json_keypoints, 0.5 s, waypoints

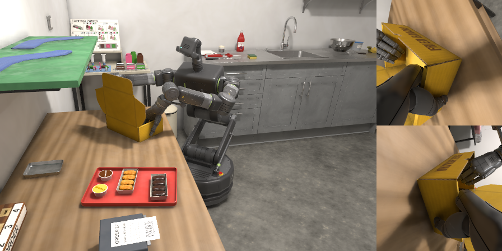R 678 -218 30, 62 -10 -77, 4 99 -10, 4, tips 18 52 121, 20 72 125, 4 69 124, -13 67 121, -27 86 110. L 726 24 24, 63 7 -78, 34 87 35, 3, tips 20 -43 123, 21 -63 124, 4 -59 125, -12 -55 121, -27 -58 109. Base. Camera 1689 670 595, -82 -38 -42, -43 90 2
{"right": {"points": [603.3, -206.0, 122.6, 677.7, -229.8, 30.8, 678.7, -206.3, 28.5], "thumb": [17.6, 51.6, 120.6], "index": [20.2, 71.5, 124.7], "middle": [4.0, 69.1, 124.4], "ring": [-12.7, 66.5, 120.7], "little": [-27.1, 86.3, 110.0]}, "left": {"points": [651.4, 16.3, 117.4, 730.4, 34.3, 28.2, 722.4, 13.9, 20.0], "thumb": [19.9, -42.6, 123.0], "index": [21.0, -63.0, 124.4], "middle": [3.9, -58.8, 124.5], "ring": [-11.7, -54.7, 120.9], "little": [-26.9, -58.1, 109.1]}, "base": [0.0, 0.0, 0.000]}

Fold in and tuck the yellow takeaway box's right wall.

{"right": {"points": [568.6, -185.2, 110.4, 641.9, -221.9, 22.1, 645.6, -202.1, 19.3], "thumb": [17.6, 63.0, 115.2], "index": [20.8, 60.9, 123.2], "middle": [4.4, 65.4, 123.8], "ring": [-12.7, 65.5, 120.5], "little": [-27.5, 89.5, 108.8]}, "left": {"points": [653.9, 26.7, 116.6, 733.3, 33.2, 26.2, 723.7, 16.8, 18.9], "thumb": [19.9, -64.9, 111.5], "index": [21.5, -57.2, 123.1], "middle": [4.1, -55.1, 122.9], "ring": [-11.7, -54.5, 120.8], "little": [-27.3, -58.5, 109.1]}, "base": [-0.1, 0.0, 0.000]}
